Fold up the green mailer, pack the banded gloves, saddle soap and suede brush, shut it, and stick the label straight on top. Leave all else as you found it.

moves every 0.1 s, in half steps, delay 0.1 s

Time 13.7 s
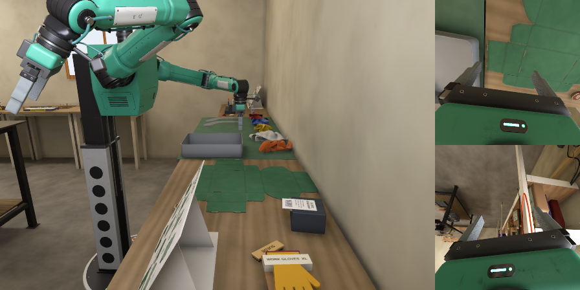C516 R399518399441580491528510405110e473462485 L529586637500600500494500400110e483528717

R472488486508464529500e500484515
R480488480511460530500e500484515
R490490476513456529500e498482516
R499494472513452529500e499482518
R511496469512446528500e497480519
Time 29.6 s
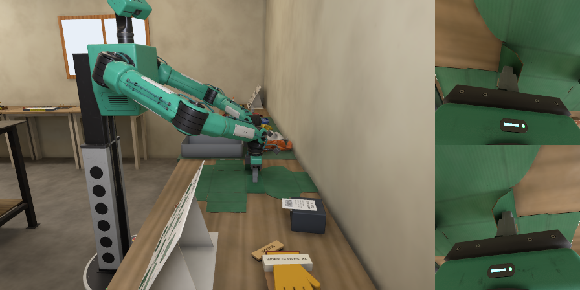C516 R539629552500600508494508401000e476543484 L543629608499600493494493400000e491549685

R499542529508500499500 L496540471491500500500
R500540520508500499500e501522523 L496538482493500499500
R498530510 L496530491494500501500
R498518505502500499500 L497520497
R499510503502500499500 L498510501
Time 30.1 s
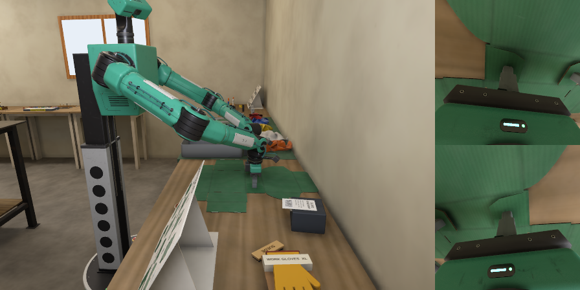C516 R540639557501599515494515401000e476549490 L543638602499599486494486401000e489556680

R498502501 L498502501
R498466495 L499464507e509480516
R496420486498500501500 L498420516502500499500e516458532
R496390465483500501500 L501390537516500497500
R484394448470500502500 L490394557528500499500
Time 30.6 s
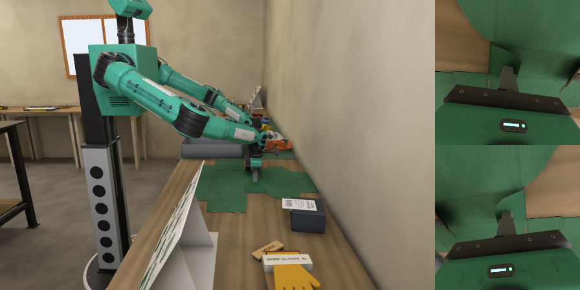C516 R540628555500599513494513401000e476545486 L543628605500599488494488401000e490551684

R442444447478500501500e489458455 L451444563522500499500
R399498453492500501500e457488431 L408498564
R377520453e439504426 L384522564
R373522455e434504428 L379522562
R372524456e433504436 L379524562
